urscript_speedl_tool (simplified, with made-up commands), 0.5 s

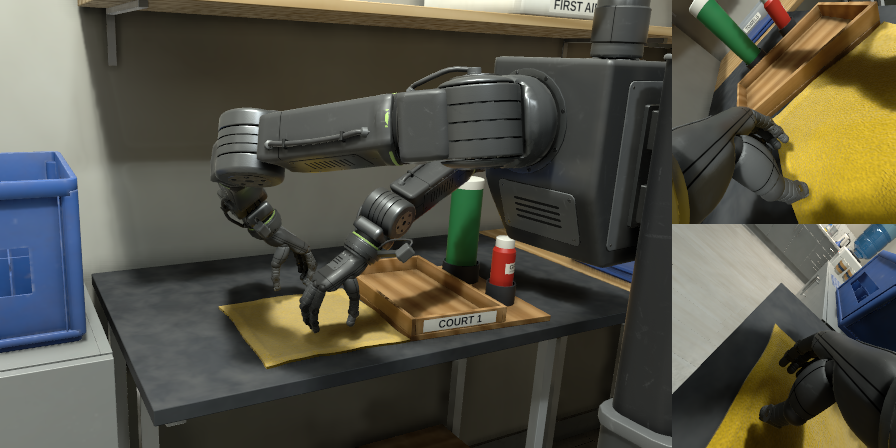R 12 423 990, 0 100 0, -92 0 -40, 50, tips 12 8 105, 18 71 105, 3 71 105, -11 71 103, -22 70 93. L -66 422 1173, 0 100 1, -88 0 -47, 50, tips 12 -8 105, 18 -71 105, 3 -71 105, -10 -71 102, -23 -73 92. Base. Camera 468, 1 25 97, 100 -4 0

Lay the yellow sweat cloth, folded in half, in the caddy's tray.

right: speedl(in_tool([0.000, 0.000, 0.044, 0.00, 0.00, 0.00]), a=5)
right: rq_move(96)
right: set_thumb([0.000, 0.000, 0.000])
right: set_index([0.000, 0.000, 0.000])
right: set_middle([0.000, 0.000, 0.000])
right: set_ring([0.000, 0.000, 0.000])
right: set_little([0.000, 0.000, 0.000])
left: speedl(in_tool([-0.001, 0.001, 0.044, 0.00, 0.00, 0.00]), a=5)
left: rq_move(98)
left: set_thumb([0.000, 0.000, 0.000])
left: set_index([0.000, 0.000, 0.000])
left: set_middle([0.000, 0.000, 0.000])
left: set_ring([0.000, 0.000, 0.000])
left: set_little([0.000, 0.000, 0.000])
set_base([0.000, 0.000, 0.000])
